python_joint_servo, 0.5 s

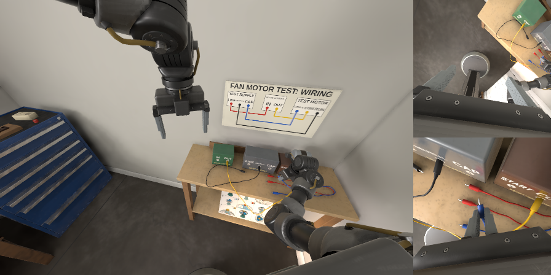R joints 25 6 59 85 -37 -98 -30, 481 -548 66, 26 3 -97, 13 -99 1, 11. L joints 144 -7 -120 91 -50 53 -167, 457 -26 525, 0 0 -100, 0 -100 0, 110. Torso joints 866. Camera 133 -19 770, 74 -17 -65, -22 -98 0
right.servo_j([0.435, 0.098, 1.036, 1.484, -0.648, -1.708, -0.518])
right.gripper.move(0.011)
left.servo_j([2.521, -0.114, -2.095, 1.592, -0.867, 0.928, -2.920])
left.gripper.move(0.110)
torso.move(0.866)

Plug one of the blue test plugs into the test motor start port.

right.servo_j([0.333, 0.207, 0.765, 1.442, -0.328, -1.570, -0.021])
right.gripper.move(0.000)
left.servo_j([2.521, -0.115, -2.096, 1.591, -0.867, 0.928, -2.920])
